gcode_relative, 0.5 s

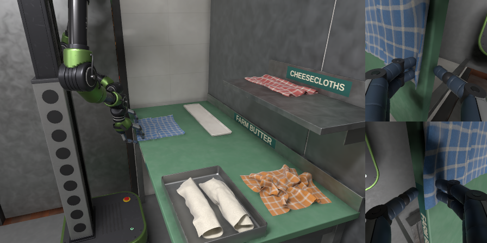R 240 -73 801, 62 0 -79, 79 0 62, 27, tips 0 -21 145, 12 23 147, -12 23 147. L 243 160 800, 62 0 -78, -78 -1 -62, 27, tips 0 21 145, 12 -24 147, -12 -24 147. Base. Camera 103 -1269 1393, 28 88 -39, 95 -31 -1

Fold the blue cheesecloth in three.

T1 G91 G1 X-3.9 Y0.0 Z3.0 A0.0 B0.0 C0.0 S12.8
T1 M100 (thumb) 0.0 7.9 -1.8
T1 M100 (index) 0.0 -4.5 -0.9
T1 M100 (middle) 0.0 -5.5 -1.3
T2 G91 G1 X-4.0 Y0.1 Z3.0 A0.0 B0.0 C0.0 S4.2
T2 M100 (thumb) 0.0 -4.1 0.0
T2 M100 (index) 0.0 5.4 0.4
T2 M100 (middle) 0.0 5.8 0.0
